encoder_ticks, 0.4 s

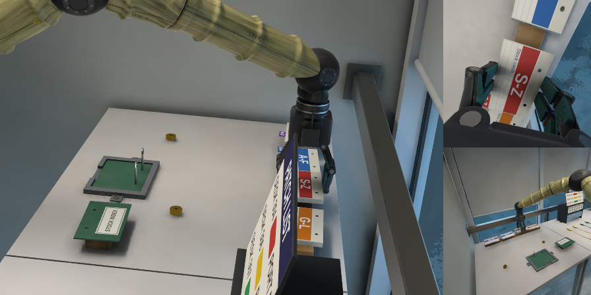R joints 127 16 29 73 -37 -65 119, 915 -186 61, 0 -1 -100, 100 -9 0, 75. Torso joints 447. Base. Camera 699 -1526 698, 3 92 -39, 100 -1 6
3487,2226,2379,2874,1632,1308,3404,75,447,0,0,2048

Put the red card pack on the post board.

3573,2242,2376,2987,1633,1318,3449,70,447,0,0,2048
